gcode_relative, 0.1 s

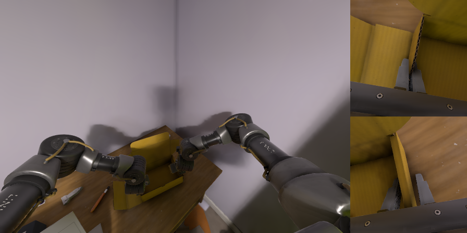R 551 -139 864, 46 7 -88, 17 -99 0, 28. L 509 87 858, 44 8 -89, 17 -99 0, 3. Base. Camera 148 -22 1548, 79 -22 -57, -26 -97 0

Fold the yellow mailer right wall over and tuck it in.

T1 G91 G1 X-2.3 Y-0.1 Z15.0 A-0.3 B1.7 C-0.4 S28.0
T2 G91 G1 X0.0 Y0.0 Z0.0 A0.0 B0.0 C0.0 S0.0
